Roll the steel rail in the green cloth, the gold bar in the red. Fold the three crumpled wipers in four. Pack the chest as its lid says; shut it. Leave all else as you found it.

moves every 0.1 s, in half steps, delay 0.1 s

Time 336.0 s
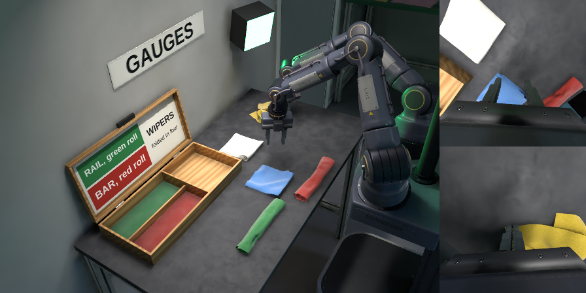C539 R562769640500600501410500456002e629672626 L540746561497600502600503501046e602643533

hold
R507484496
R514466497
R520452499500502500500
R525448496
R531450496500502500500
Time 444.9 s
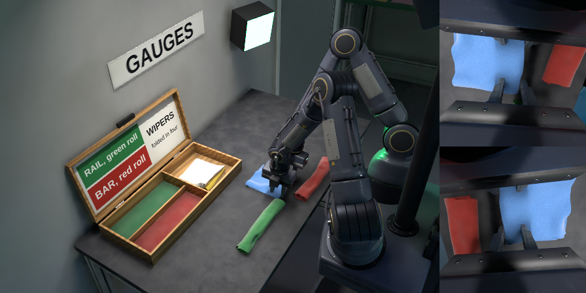C539 R548768534486599495416491554032e593642548 L538769516499599515585509448032e568643482

R496500500 L498502501
R496500500 L496502500500500500490
R496500502499500498490 L496502500
R496500502500500500490 L496502500500500500492
R497502504500500500493 L496502500
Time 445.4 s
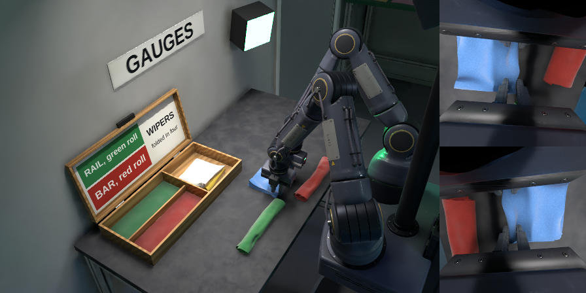C539 R547768534486599494416491554014e593642549 L537768517499599515585509447012e568643482

R497502504500500500493 L496504500500500500495
R498502505 L494502501e503506505
R497500504 L493502499
R497500504 L493502499
hold
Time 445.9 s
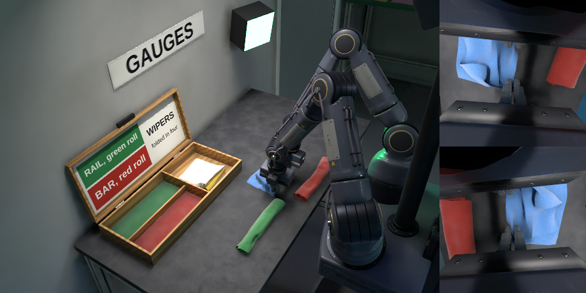C539 R546768535485599494416491554006e593643550 L536768518500599515584509447004e568644483

R501502502
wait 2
R501484502498500496500 L496484497499500498500
R499466503496500496500 L496466500
R497454504496500496500 L496452500499500498500
R496448502496500497500 L496446500498500496495
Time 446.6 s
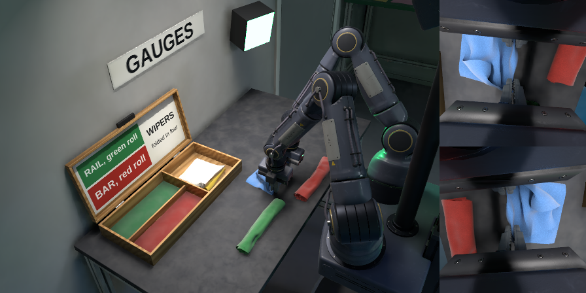C539 R545765536487599492416493554006e596643552 L535765518501599515584508447003e569642481

R492442502496500497500 L490444503498500496500
R487438504 L485440505499502498500e514482479
R483436506499502498500 L483438506499504498500e513484480
R481436507501504497500 L479436506e506484481
R480436505501504497500 L476436505499502498500e502486481
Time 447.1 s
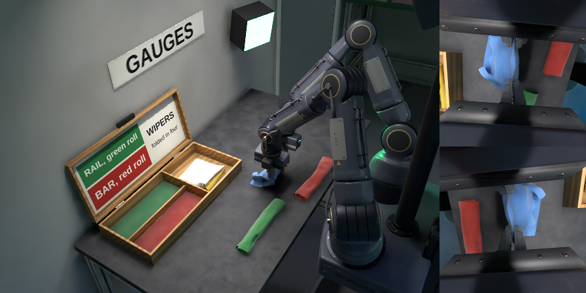C539 R543751537489599490416496554006e605638552 L533752520503599514584505446002e572637475

R480440505500504500500 L478442504500504500500
R479442504500504500500 L477444503
R479444502500504500500 L476444501499504503500
R477444498501504502500 L474444497499504503500
R476444496501504502500 L472444498501504502500
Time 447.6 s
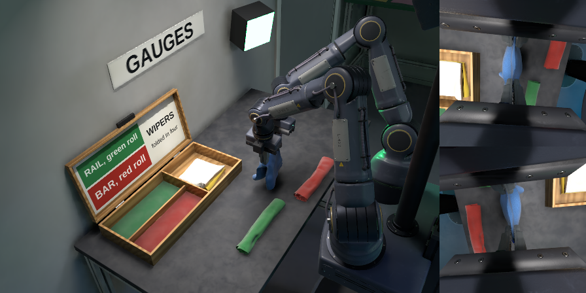C539 R536734539490599490418497557006e609635549 L526734521504599514582505443002e572633469

R477448494503504501500 L473448496501504502500e494492487
R477452494504504503500 L473454496501504502500e497494490
R478458496 L478460496502502504500
R482466496501502502500 L479466495502502504500
R491480496501502502500 L488482495
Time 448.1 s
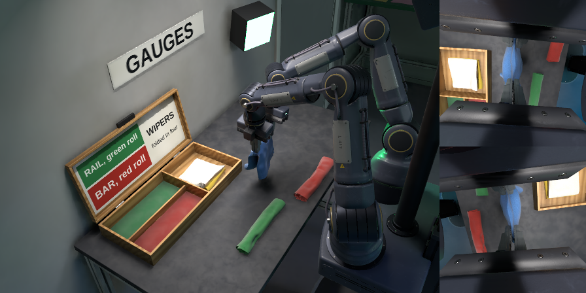C539 R530721538487599492420495560006e610633546 L519722521503599515580507441002e571630465

L496494497
hold
hold
hold
hold
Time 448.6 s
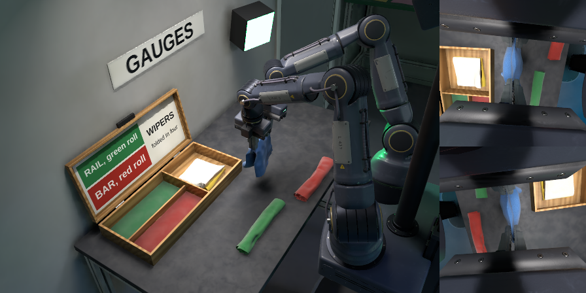C539 R528718537486599492421494561006e610633546 L517718521502599516580508440002e570630464

hold
hold
hold
hold
hold
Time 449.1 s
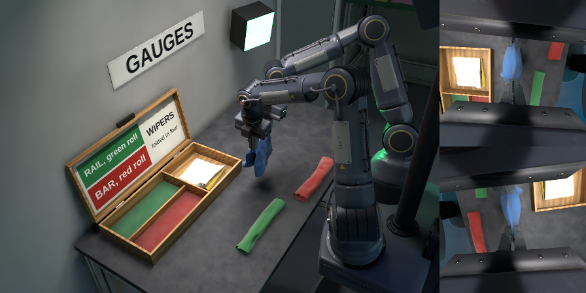C539 R528718537486599492421494561006e610633546 L517718521502599516580508440002e570630464

hold
hold
hold
hold
hold
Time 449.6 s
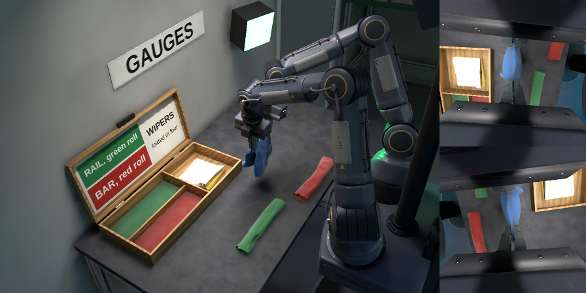C539 R528718537486599492421494561006e610633546 L517718521502599516580508440002e570630464

hold
L501498497500500500510
hold
hold
hold
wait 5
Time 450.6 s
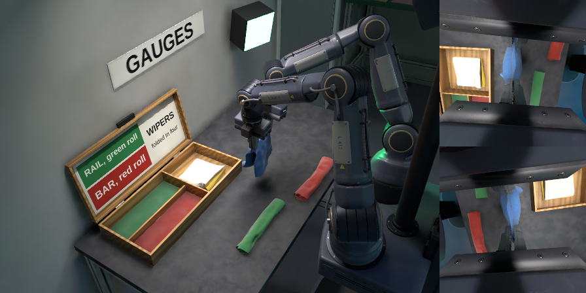C539 R528718537486599492421494561006e610633546 L517718521502599516580508440008e570630464

hold
L502500499500500500510
hold
L501502497500500500510
L501504497
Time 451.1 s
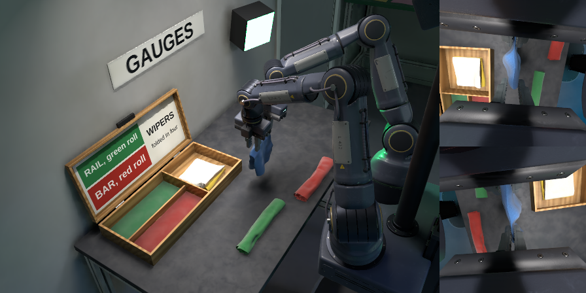C539 R528718538486599492421494561006e610633546 L517718521502599515580507440022e570630464

L501506497500500500510
L502506499
L502506499
hold
hold
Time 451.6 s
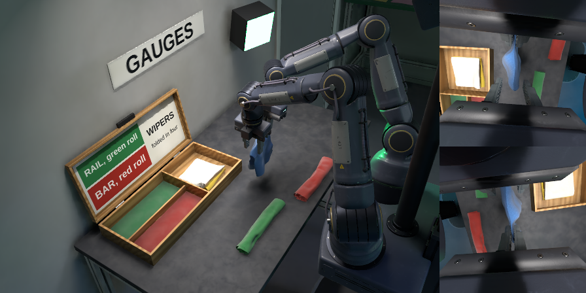C539 R528718537486599492421494561006e610633546 L517720521502599515580507440042e570630464

hold
hold
hold
hold
hold
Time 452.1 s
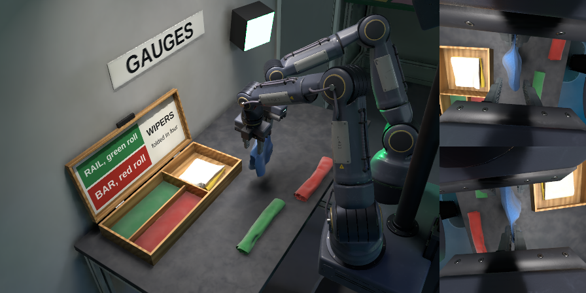C539 R528718537486599492421494561006e610633546 L517720521502599515580507440042e570630464

hold
hold
hold
L501498497505500497503
L501498497510500493504
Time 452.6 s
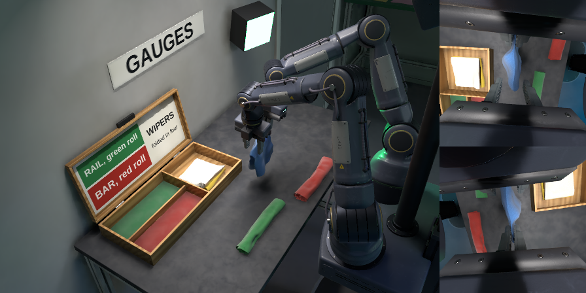C539 R528718537486599492421494561006e610633546 L517720521502599515580507440042e570630464

L501500497513502489500
L502502499514502488506
L502502499513500491500
L503500501513500491500
L503502501512500492500
